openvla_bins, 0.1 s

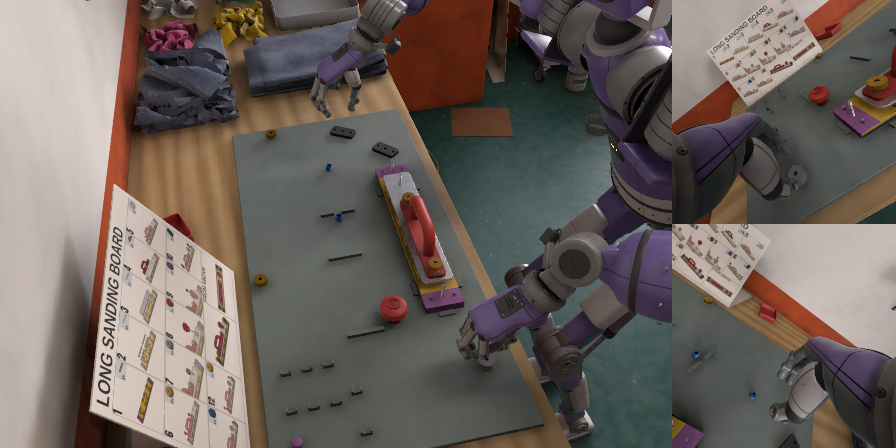R 7 -247 1336, 6 72 69, -98 18 -9, 37, tips 15 21 125, 24 72 125, 6 73 126, -10 40 66. L 244 194 1004, 6 71 70, 98 -17 8, 36, tips 15 -21 124, 23 -72 126, 6 -73 125, -10 -40 66. Base. Camera 915, -7 -71 -70

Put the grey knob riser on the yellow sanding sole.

128 128 128 128 128 128 97 128 128 128 128 128 128 128 128 128 128 128 128 128 131 130 128 128 128 97 128 129 128 128 127 128 128 127 128 128 128 128 128 128 128
